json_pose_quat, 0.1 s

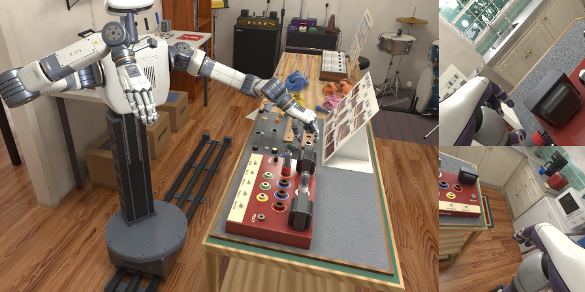R 524 -166 337, 0 0 -100, 100 0 0, 96, tips 15 -12 123, 21 106 124, 4 106 125, -13 107 122, -28 104 102. L 695 385 148, 21 18 -96, -89 -37 -27, 25, tips 15 -19 124, 15 -75 125, 6 -44 74, -10 -40 66, -22 -39 60. Base. Camera 1423 -538 788, -70 50 -51, 58 82 2
{"right": {"position": [0.524, -0.166, 0.337], "rotation": [0.000, -0.707, -0.707, 0.000], "gripper": 0.096, "thumb": [0.015, -0.012, 0.123], "index": [0.021, 0.106, 0.124], "middle": [0.004, 0.106, 0.125], "ring": [-0.013, 0.107, 0.122], "little": [-0.028, 0.104, 0.102]}, "left": {"position": [0.695, 0.385, 0.148], "rotation": [0.136, -0.828, 0.543, -0.040], "gripper": 0.025, "thumb": [0.015, -0.019, 0.124], "index": [0.015, -0.075, 0.125], "middle": [0.006, -0.044, 0.074], "ring": [-0.010, -0.040, 0.066], "little": [-0.022, -0.039, 0.060]}, "base": [0.000, 0.000, 0.000]}

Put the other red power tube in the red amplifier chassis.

{"left": {"position": [0.691, 0.402, 0.125], "rotation": [0.085, -0.855, 0.504, -0.083], "thumb": [0.015, -0.018, 0.124], "middle": [0.006, -0.044, 0.073], "little": [-0.022, -0.040, 0.059]}}
